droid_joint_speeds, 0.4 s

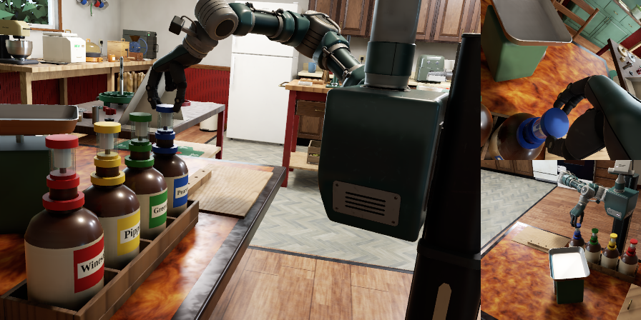R joints 123 32 -97 109 82 -82 79, 521 -11 1058, 2 2 -100, 100 -2 2, 39, tips 15 20 124, 24 74 126, 7 73 125, -10 42 58, -21 41 53. Torso joints 576. Base. Camera -111 764 1202, 47 -84 -25, -86 -50 7

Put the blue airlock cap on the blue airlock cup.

[0.00, 0.00, 0.00, 0.00, 0.00, 0.00, 0.00, 0.54, 0.001, -0.014, 0.000, 0.000, 0.011, 0.000, 0.000, 0.010, -0.001, 0.000, 0.000, 0.000, 0.000, 0.000, 0.000, 0.000, 0.000, 0.000, 0.000]
